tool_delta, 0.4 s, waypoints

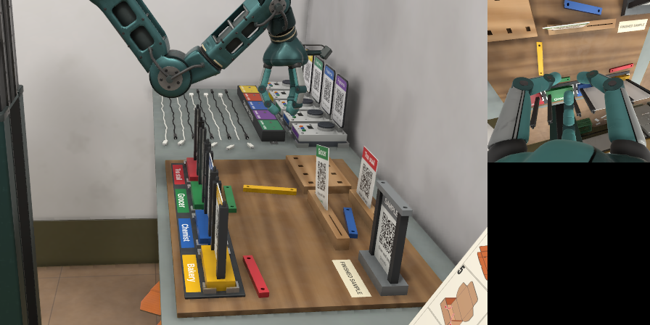R 114 383 1335, 7 98 -20, -46 -14 -88, 32, tips 0 -24 153, 21 12 152, -21 12 153. Base. Camera 633, 2 36 93, 100 -5 0

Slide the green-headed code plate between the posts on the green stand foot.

R577472553496505489497t500501500i498499500m502500500 B500500500
